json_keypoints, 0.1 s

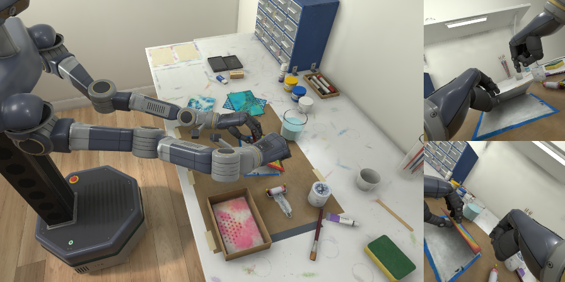R 727 -413 93, 50 18 -85, 80 29 53, 0, tips 21 44 80, 17 48 124, 7 44 74, -10 40 66, -22 39 60. L 710 -311 57, 62 -51 -60, -64 11 -76, 5, tips 15 -35 124, 21 -55 126, 4 -55 126, -13 -53 122, -28 -58 109. Camera 392 -879 728, 19 66 -73, 96 -28 0
{"right": {"points": [666.8, -434.4, 194.6, 719.0, -416.2, 87.7, 735.0, -410.5, 98.3], "thumb": [21.2, 44.2, 80.1], "index": [17.3, 47.9, 124.2], "middle": [6.6, 43.9, 74.1], "ring": [-10.0, 39.8, 65.9], "little": [-22.3, 38.7, 59.7]}, "left": {"points": [635.4, -249.7, 129.5, 701.5, -309.1, 47.9, 717.8, -311.9, 67.1], "thumb": [15.0, -35.0, 124.3], "index": [21.0, -55.5, 125.7], "middle": [4.1, -55.2, 125.6], "ring": [-12.6, -52.7, 122.2], "little": [-27.9, -57.8, 109.1]}}

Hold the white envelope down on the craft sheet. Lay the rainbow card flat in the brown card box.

{"right": {"points": [636.7, -456.4, 219.5, 688.5, -437.7, 112.4, 704.5, -431.9, 123.0], "thumb": [21.2, 44.3, 79.9], "index": [17.0, 48.7, 124.8], "ring": [-10.0, 39.5, 66.4], "little": [-22.2, 38.9, 60.0]}, "left": {"points": [634.9, -249.7, 131.0, 703.7, -309.7, 52.4, 716.3, -311.9, 67.7], "thumb": [15.0, -39.5, 124.3], "index": [21.0, -51.0, 125.6], "middle": [4.1, -50.0, 125.6], "ring": [-12.6, -51.2, 122.1], "little": [-27.9, -53.4, 109.1]}}
